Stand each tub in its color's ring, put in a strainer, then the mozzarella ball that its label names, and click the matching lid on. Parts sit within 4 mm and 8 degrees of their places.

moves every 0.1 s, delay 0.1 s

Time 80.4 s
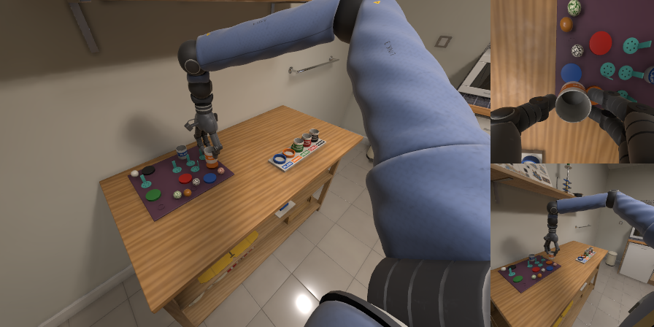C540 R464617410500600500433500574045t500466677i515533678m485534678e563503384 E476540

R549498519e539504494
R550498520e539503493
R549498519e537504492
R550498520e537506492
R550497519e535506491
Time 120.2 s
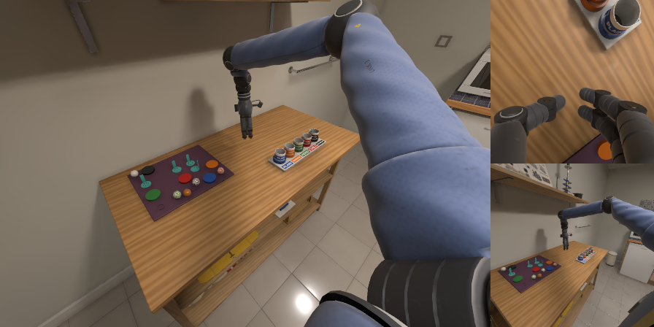C540 R498627459508599490501490400019t500478676i515520678m485520678e562512387 E476540

R449499483500503500500e463501502
R449499483e460496499
R448499482500502501500e459499500
R449499482500502501500e463505500
R450500483500503501500e463508500
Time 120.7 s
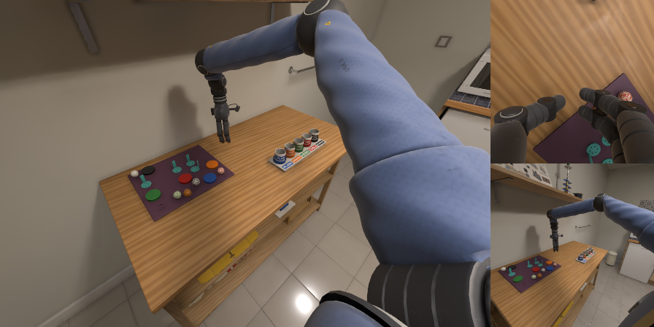C540 R468628450507599490496490401019t500478676i515520678m485520678e541511387 E476540

R449500482
R448500482500502500500
R448500482501502500500
R449501483501503500500e458510495
R451502483e454502490
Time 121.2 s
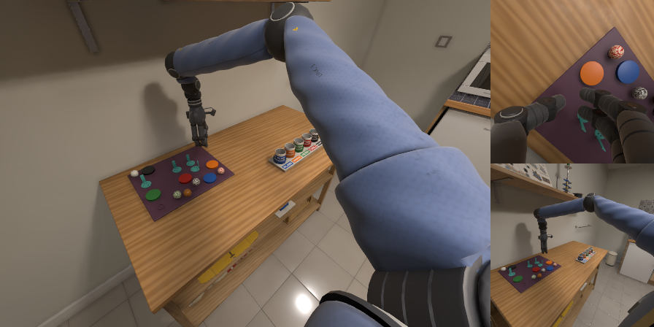C540 R442629441507599490492490401019t500478676i515520678m485520678e521514385 E476540

R454505484500502501500e456504490
R460507486500502501500e463510492
R473511490
R486511494
R495507497
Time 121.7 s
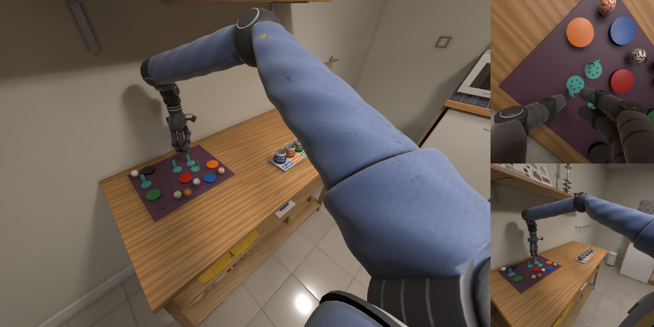C540 R425633436507599489490490401019t500478676i515520678m485520678e506516382 E476540

hold
hold
R499498498
hold
hold
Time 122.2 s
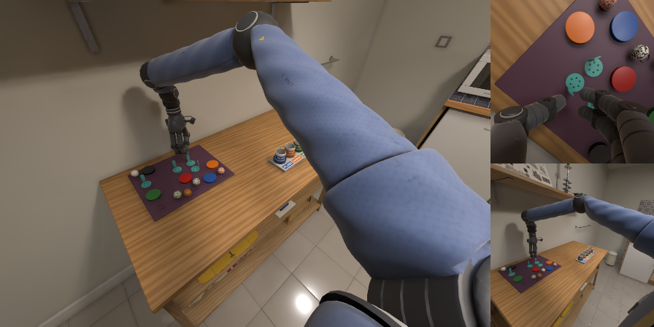C540 R424634435506599489490490401019t500478676i515520678m485520678e505517382 E476540

R500506499t500504500i500496500m500495500
R500512500500499500500
R500515499500498500500i500496500m500495500
R499512499t500504501i500495500m500495500
R500507498m500495500
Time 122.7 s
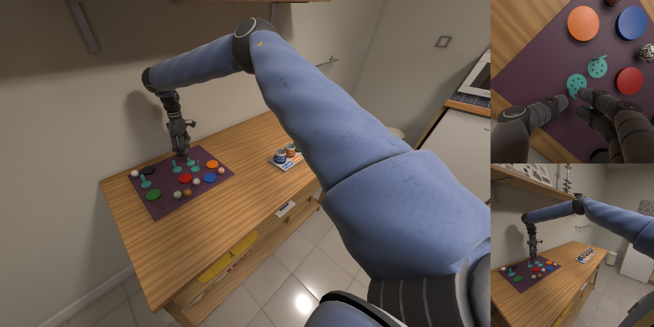C540 R424639436506599489491490401011t500482676i515516678m485515678e505520383 E476540

Rt500504500i500495500m500495500
R500498499t500506500i500495500m500495500
Ri500495500m500495500
Rt500505500i500495500
Rt500503499i500498499m500497499
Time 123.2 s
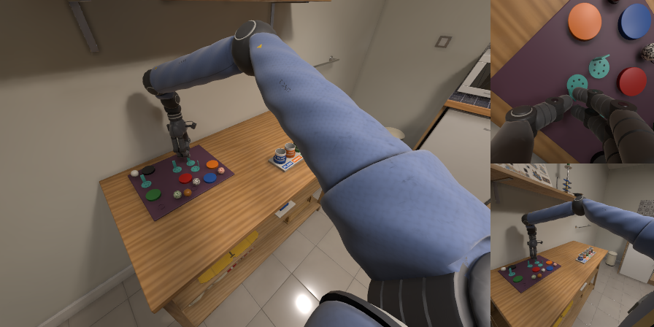C540 R424641436506599489491490401000t500489677i515509678m485508678e505521383 E476540

Rt500506497i500495498m500495498
R500498498t500509496i500493497m500493497
R500495498t500508496
R500489498i500493497m500494498
R500480499
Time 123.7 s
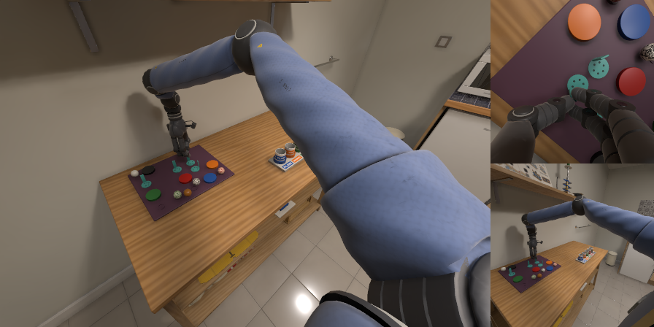C540 R424640436506599489491490401000t500492676i515508678m485504677e505521383 E476540

R499473499i500492497
R499471499
R500474498i500493497
R500483498t500508497
hold
